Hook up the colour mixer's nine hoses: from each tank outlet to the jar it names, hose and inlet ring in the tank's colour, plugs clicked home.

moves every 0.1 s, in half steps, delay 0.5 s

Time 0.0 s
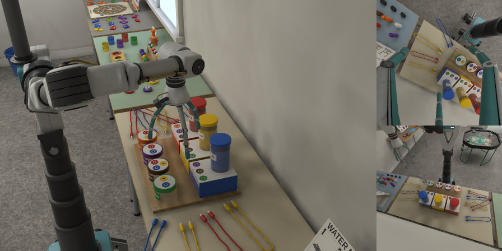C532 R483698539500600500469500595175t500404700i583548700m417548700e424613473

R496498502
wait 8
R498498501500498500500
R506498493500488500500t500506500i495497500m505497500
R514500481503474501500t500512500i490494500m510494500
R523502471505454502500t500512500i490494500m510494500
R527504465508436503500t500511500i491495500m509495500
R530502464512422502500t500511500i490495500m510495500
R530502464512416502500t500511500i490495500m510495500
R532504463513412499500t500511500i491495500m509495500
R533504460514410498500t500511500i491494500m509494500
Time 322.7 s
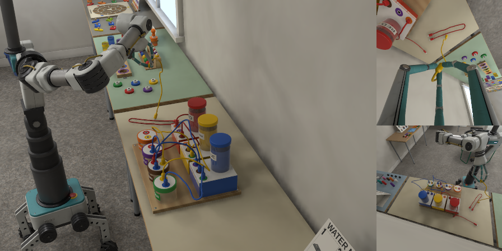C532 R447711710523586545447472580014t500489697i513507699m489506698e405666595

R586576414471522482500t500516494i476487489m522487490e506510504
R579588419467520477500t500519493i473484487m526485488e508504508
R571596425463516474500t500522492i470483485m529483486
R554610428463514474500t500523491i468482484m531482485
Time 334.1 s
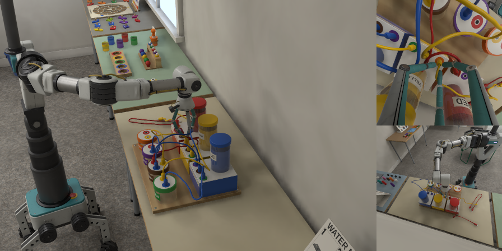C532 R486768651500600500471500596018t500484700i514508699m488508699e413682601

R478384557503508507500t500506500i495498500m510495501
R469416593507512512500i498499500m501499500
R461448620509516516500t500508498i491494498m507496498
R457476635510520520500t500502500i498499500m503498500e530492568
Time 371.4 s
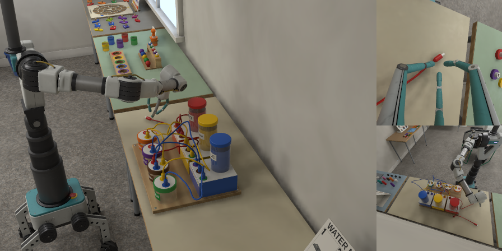C532 R439796745464590526515478597028t500479700i518510700m482510700e426708649

R493504503
R489504505
R488502507500498500500t500501500m501499500
R488502507502498504500t500505499i493496498m507496498
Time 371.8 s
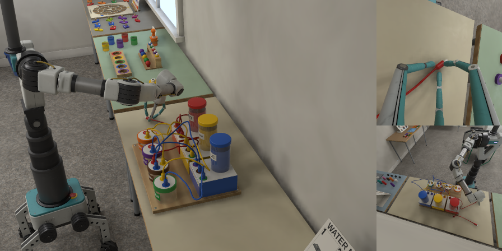C532 R436801744464590526515478597028t500479700i518510700m482510700e426710647

R490504506506500508500t500507498i490495497m509495497
R492504506510500513500t500507498i491495497m508495497
R494504502511500517500t500505499m505497499
R496502500511500517500t500504499i493496498m506497498
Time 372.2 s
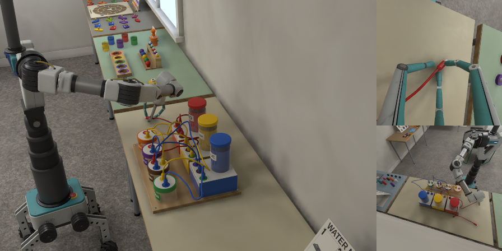C532 R435802744464590526515478596030t500480699i520511700m482510700e426711647

R494500502511500515500t500505499i492496498m508496498
R494500502508500510500t500506498i491495498m509495497
Rt500507498i490494497m511495496
Rt500505498i492496498m508496497
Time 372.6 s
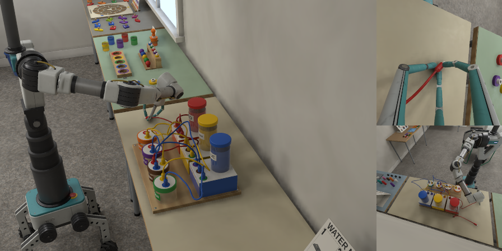C532 R433802745459586529515475596017t500485698i514508698m488507698e425713647

Rt500506498i491495497m510495496
Rt500508497i489494496m511494495
Rt500509497i487493496m513493495
hold
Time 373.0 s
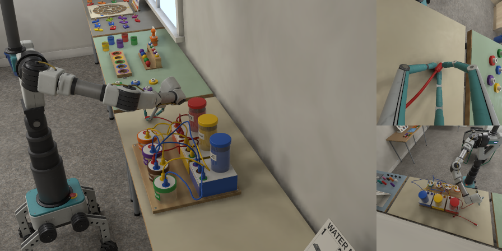C532 R432802746452581534517471594015t500486698i513507698m489506698e424717647

Ri487493495
Rm512492495
hold
hold
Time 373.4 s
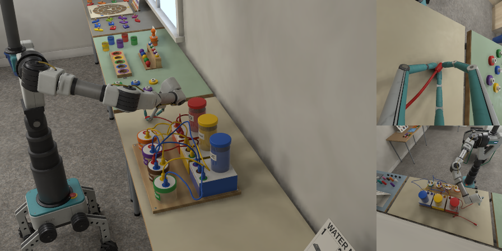C532 R432802746452581534517471594014t500487698i513507698m489506697e424718647

R497476499t500516494i478488491m521488490
R497450499t500518493i475487489m524486489
R498414496i477487490
R498390494t500513496i482490493m519489492
R500368489
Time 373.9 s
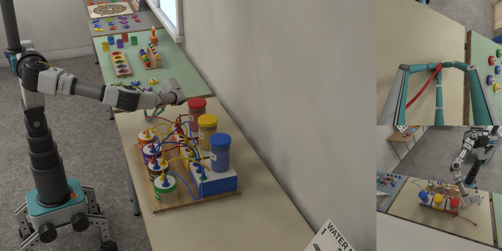C532 R432802746452581534517471594014t500487698i513507698m489506697e424718647

R501358482
R501352476500498500500t500513495
R502352469503496497500
R501354461506492493500
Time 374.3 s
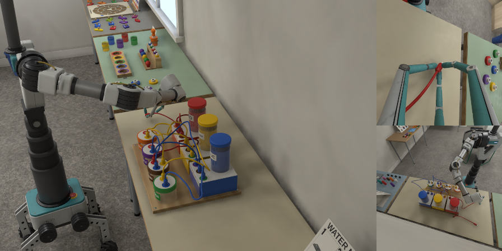C532 R432796746452581534518471594012t500488697i511507697m489506697e425714645

R502356452508488488500
R501360441510482483500
R503366429514478477500
R504382412519468468500i481491492m519488492
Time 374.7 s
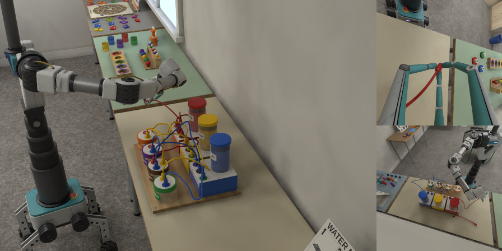C532 R433773743452581534517471594013t500487697i512507698m489506697e426703639

R504398394522460460500
R500420376524454453500e451470384
R498442364522450450500
R493462358520450448500
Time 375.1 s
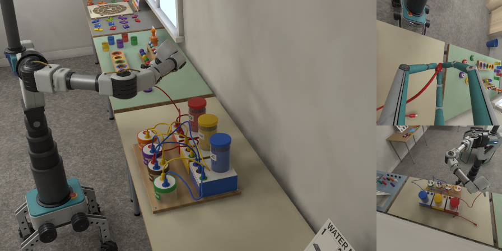C532 R434749735456582535510465593013t500488697i512507698m489506697e425692630

R487476356518450449500
R480486354514452451500
R473494353512452452500
R469500353509454453500
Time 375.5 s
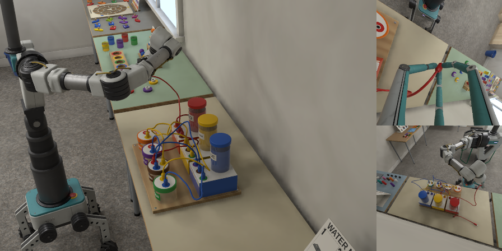C532 R436731718467586538482455587013t500488697i511507698m489506698e419685613

R465506354507454454500
R461510356505452450500t499512496i482490492m520487491
R459518361504448446500
R458534368501444441500
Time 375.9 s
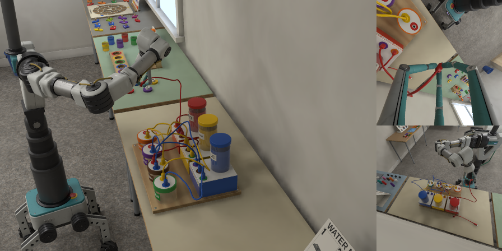C532 R436726693482590541444457571013t500488697i511507698m489506698e405686590

R460550382498442438500
R469578405494442438500e327534453
R480602432493446442500e349534470
R505622465493460457500e410528486
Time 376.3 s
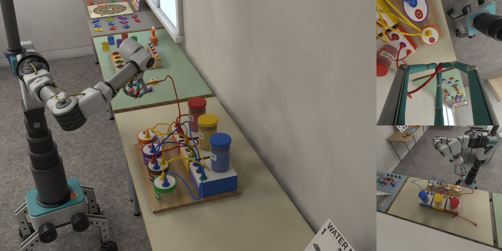C532 R432727668497590543417473549013t500488697i511507698m489506697e382690570

R529630492496476474500t499514495i480489491m522487490e470516495
R555616512t499513496i482490492m520488491
R571596520t499515495i478488490m523486489
R570570523t499518493i475486488m526484487
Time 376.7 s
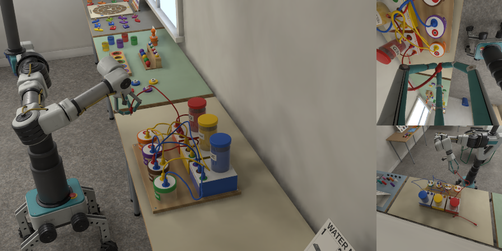C532 R427735647514588545402506519013t500487697i511507698m489506697e352694557

R562550520t499521492i472485486m529483485
R547532515t499521492
R532520510t499513496i481490492m521487491
R518510508t499512496i482490492m520488491
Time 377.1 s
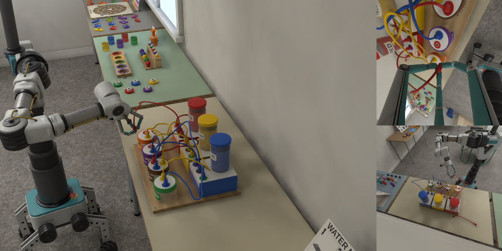C532 R431756643523585547403526500013t500487697i511507698m489506697e343698556

Rt499512496
Rt499513496
Rt500516495i480489492
hold
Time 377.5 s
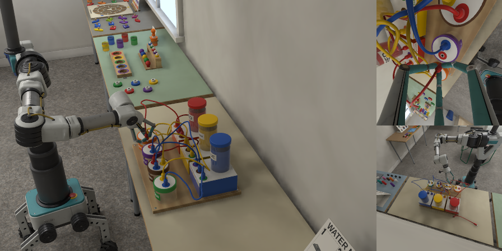C532 R443767646523585547403526500012t500488697i511507697m489506697e356696558

hold
R499498503497500499500
R500502504492500501500
R500504506486500504500
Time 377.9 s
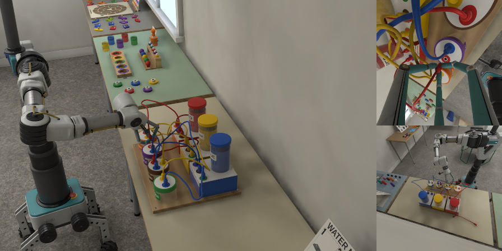C532 R445769647523585547403526500013t500487698i511506698m489506697e358695559

R500508506483500505500
R500508504483500505500
R499508503
R496508502
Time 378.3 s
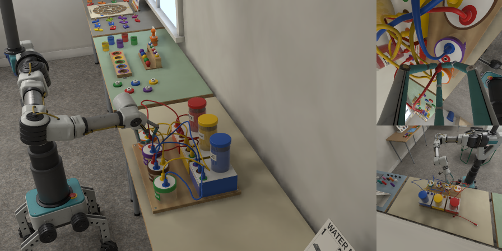C532 R446769647523585546404526500012t500488698i511507698m489506697e358695559

R498510501
R496510502
R498510501
R498510501
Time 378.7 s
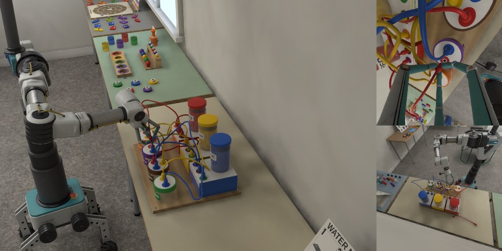C532 R446771647521590539403524498012t500488698i511507698m489506697e364694561

R496510502
R496510502
R496512502t500517494i478487490m523487490
R496514502t500520492i475485488m526485488
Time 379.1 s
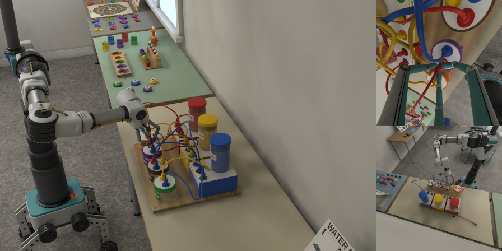C532 R446773647521591537403523498012t500488698i511507698m489506697e365694561

R496514500t500522491i472483486m529484486
R498510501t500524490i470483485m531483485
R498510501
Rt500523491
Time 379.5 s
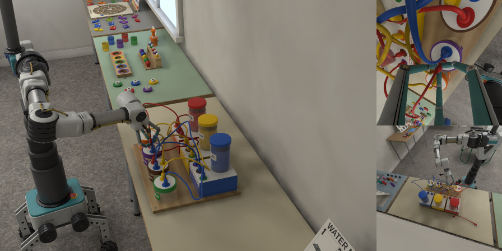C532 R446774647521591537403523498012t500488698i511507698m489506697e365694561

hold
hold
R496502502t500521491i472483486m529484486
R497496503498500501500t500512496i483490493m518490493
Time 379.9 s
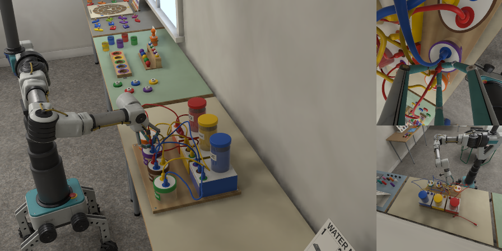C532 R446776647521591537403524498012t500488697i511506697m489506697e365694561

R501486508482500510500t500499501i498498500m502499500
R504476514463500520500t500493502i506503502m494503502
R508466518450500530500t500492502i506503502m494504502
R508462518446500531500t500495502
R504468514456500525500t500500501i501501501m499501501
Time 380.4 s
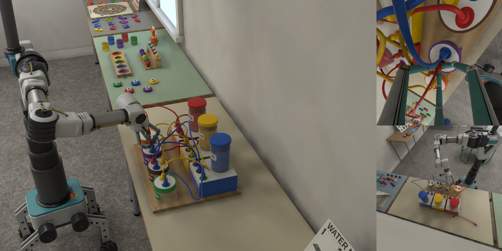C532 R446776647521591537403524498012t500488697i511507697m489506697e365694561

R501478508469500515500t500503500i497499500m503498500
Rt500506500i495497500m505497500
R496494502t500505498i495497498m505497498
R496498502498500501500t500511496i488493495m512493495
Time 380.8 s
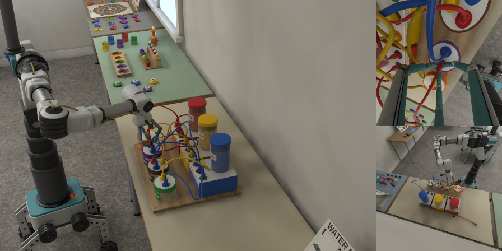C532 R446774647512597522401514494022t500482699i515509699m485508699e377693567

Rt500504500i496498500m504498500
hold
Rt500497501i501501501m499501501
R498498501t500506498i492495497m508495497
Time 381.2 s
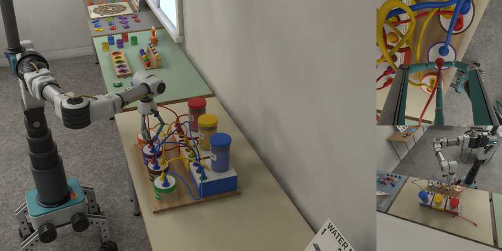C532 R446770647501600501400501493020t500484700i514508700m486508700e391691576

Ri491495497
R498502501
R497508499
R497516497
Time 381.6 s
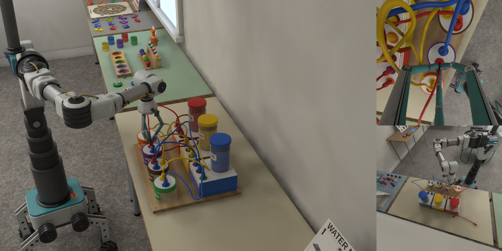C532 R446770647500600500400500493007t500490699i509505699m492505699e392691577

R496524495
R496532495
R496534495
R496530495
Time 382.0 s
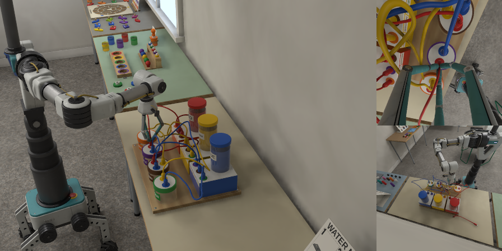C532 R446771647500600500400500493004t500492698i507504699m493504698e392691577

R493532494
hold
R496530495
hold
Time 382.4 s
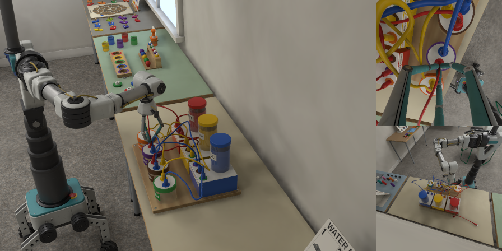C532 R446772647501600501400501493004t500492698i508504698m493504698e392691576

hold
R496526495
R497514497
R498498501i492496498
